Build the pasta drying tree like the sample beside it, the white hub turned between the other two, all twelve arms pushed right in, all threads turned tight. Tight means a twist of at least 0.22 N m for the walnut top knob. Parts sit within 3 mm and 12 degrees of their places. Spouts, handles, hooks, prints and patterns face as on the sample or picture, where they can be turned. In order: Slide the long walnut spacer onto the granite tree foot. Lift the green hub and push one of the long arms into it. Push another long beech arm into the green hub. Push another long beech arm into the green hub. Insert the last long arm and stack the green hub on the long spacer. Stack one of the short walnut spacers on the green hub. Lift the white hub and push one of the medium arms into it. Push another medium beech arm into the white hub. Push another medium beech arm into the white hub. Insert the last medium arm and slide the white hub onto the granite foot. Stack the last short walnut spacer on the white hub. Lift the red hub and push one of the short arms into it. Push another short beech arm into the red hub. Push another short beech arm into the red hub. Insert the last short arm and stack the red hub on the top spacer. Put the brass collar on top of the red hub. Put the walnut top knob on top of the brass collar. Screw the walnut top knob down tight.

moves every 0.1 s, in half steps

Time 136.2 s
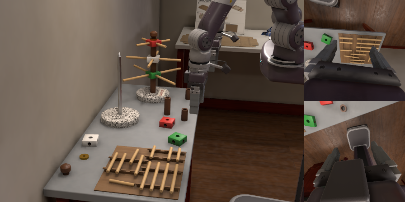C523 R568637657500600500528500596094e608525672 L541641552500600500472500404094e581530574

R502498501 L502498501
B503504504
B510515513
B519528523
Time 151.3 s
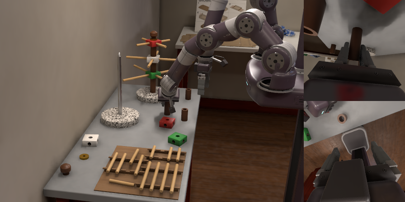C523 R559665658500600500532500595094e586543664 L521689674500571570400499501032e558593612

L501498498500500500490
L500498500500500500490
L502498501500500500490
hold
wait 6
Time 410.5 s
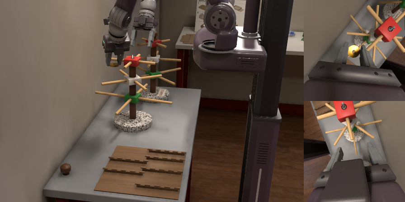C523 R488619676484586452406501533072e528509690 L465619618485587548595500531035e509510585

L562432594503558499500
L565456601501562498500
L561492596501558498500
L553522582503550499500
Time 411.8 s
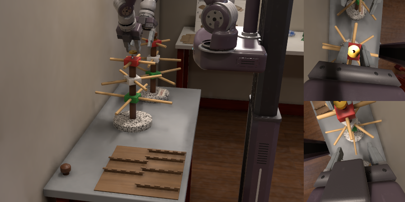C523 R488619676484586451406501533072e528509690 L482617646514586549596500473035e511511600

R501498494 L500498496
hold
hold
hold
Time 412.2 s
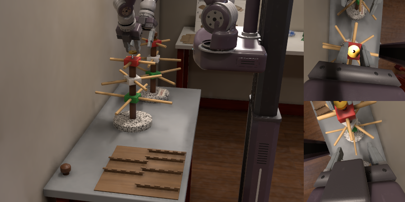C523 R488619675484586452406501533072e528509690 L482617646514586549596500473035e511511600

L501502498
L499508497
L498514496
L499516497
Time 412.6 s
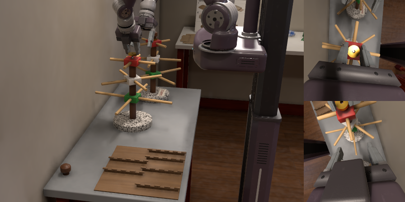C523 R488619675484586451406501533072e528509690 L481619646514586549596500473035e510512600

L501512498
L501508498
hold
hold
hold
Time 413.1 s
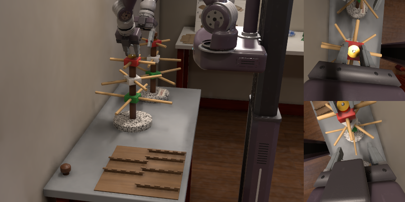C523 R488619675484586451406501533072e528509690 L481621646514586549596500473035e509513601

L501502498
L501506498
L501508498
L501508498500500500512
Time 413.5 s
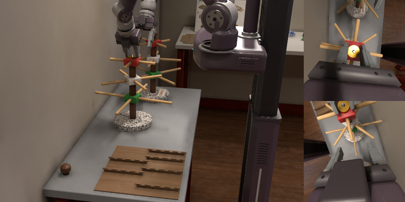C523 R488619675484586451406501533072e528509690 L481622646514586549596500473037e508514601

hold
hold
hold
L499502497
L498492492
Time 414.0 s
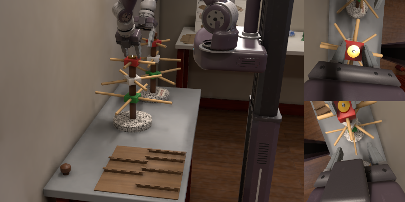C523 R488619675484586451406501533072e528509690 L481622645514586549596500473046e508514601

L495476481
L491456461501494503500
L483448440501486503500
L470470416503470502500
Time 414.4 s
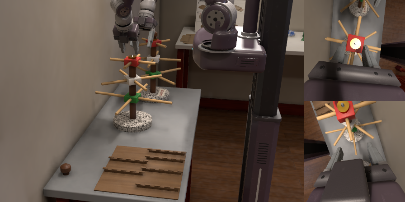C523 R488619676484586451406501533072e528509690 L478615638510586550598501478047e511509595

L458502397507454504507
L450532387507446504500
L448550386507446504500
L451564390506448506500
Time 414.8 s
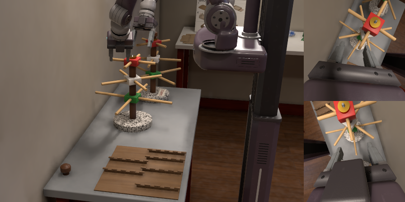C523 R488619675484586451406501533072e528509690 L468619615489583555599504514054e508511581

L456572393506448506500
L458578397506448506500
L459582399504450505500
L460586400504452505500
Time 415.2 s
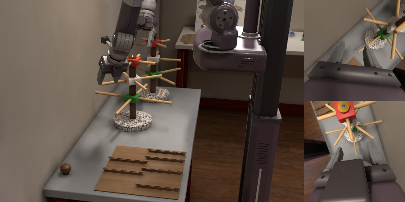C523 R488619675484586452406501533072e528509690 L458636594467579551587505549054e501525568

L460588400503454507500
L461590403503454507500
L463590404504454505500e478594449
Re494500501 L465590405504454505500
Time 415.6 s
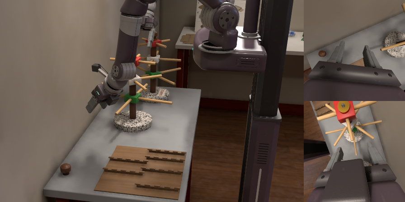C523 R488619675484586452406501533072e528509690 L450655573449576540566504575054e496544556

L464590402504454505500
L464590402504452505500
L465588401504452505500
L464582402503454507500
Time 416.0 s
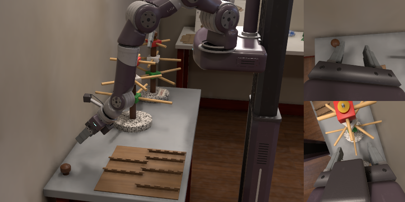C523 R488619675484586452406501533072e528509690 L441675553436573524537502593054e495566547

L465574412503456507500
L472556438502468504500
L481534467501482503500
L491514488
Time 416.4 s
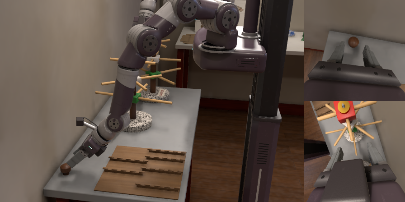C523 R488619675484586452406501533072e528509690 L435687539430571512517500599054e496581544

L499502497
L502498501500498500500
hold
hold
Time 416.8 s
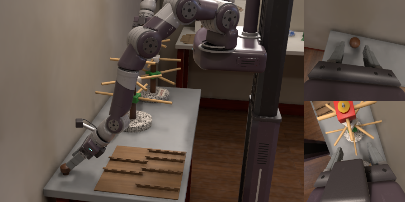C523 R488619675484586452406501533072e528509690 L434688538430571510514500599054e496582544

hold
hold
hold
L503498502
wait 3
L496504502
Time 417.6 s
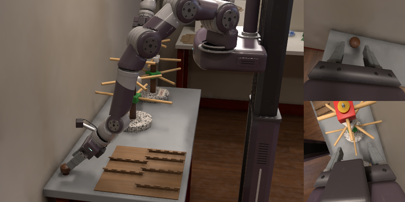C523 R488619675484586452406501533072e528509690 L434688539430571510514500599054e496582544

L491510504
L482520506
L475528506
L477528507
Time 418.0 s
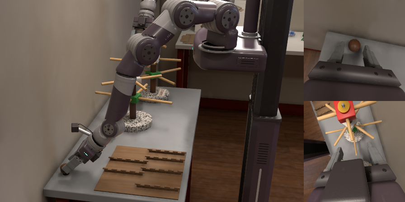C523 R488619675484586452406501533072e528509690 L430694540430571510514500599054e495588546

L480522506
L485514505
L492508502
L497502501
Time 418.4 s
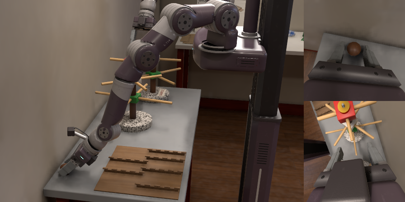C523 R488619675484586452406501533072e528509690 L427697540430571510514500599054e495594548

hold
hold
L500498500499500502460
L502498501499500502460
L502496501500500500460
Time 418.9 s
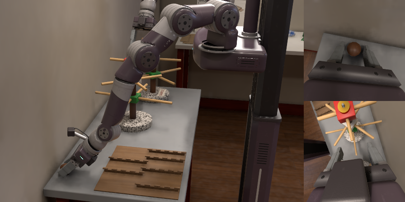C523 R488619675484586452406501533072e528509690 L426697540430570510514501599054e495594548

hold
L503498499500500500460
L503498499500500500490
L502498501500500500490
L502498501500500500490
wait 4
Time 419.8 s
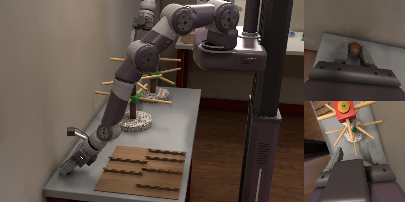C523 R488619675484586452406501533072e528509690 L426697540430571510514501599036e495594548

L502484501
L503470502
L505454510500506500500
L513446529500514500500
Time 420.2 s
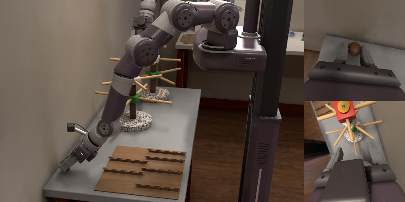C523 R488619675484586452406501533072e528509690 L427692541430571510516501599036e494588547

L527460566498536499500
L545484603500558500500
L556498626500570500500
L561506634501574498500
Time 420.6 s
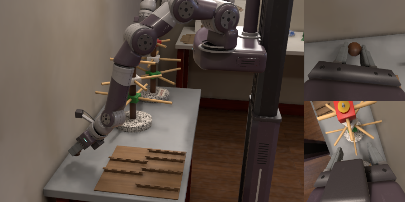C523 R488619675484586452406501533072e528509690 L435687560438571533549502587036e492580550

L557514620501568498500
L549522596503556499500
L533524558503534499500
L516522524
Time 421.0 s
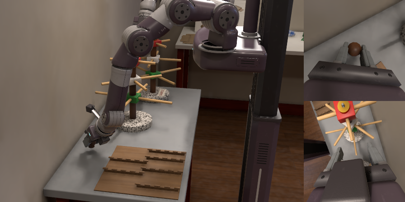C523 R488619675484586452406501533072e528509690 L444691580456571555579501562036e490584555

L505512508500504500500
hold
hold
L503506499
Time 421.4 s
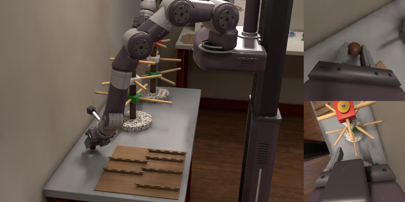C523 R488619675484586452406501533072e528509690 L445693581457571556580501560036e491586555

L503512499
L500514500
L500512500500500500518
hold
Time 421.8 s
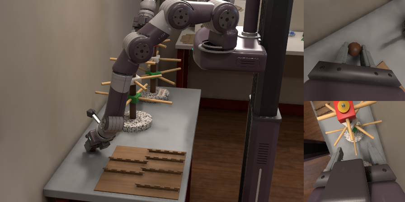C523 R488619675484586452406501533072e528509690 L445696581458571556580500560047e491589555

L503500499
hold
L504498500
L510488492
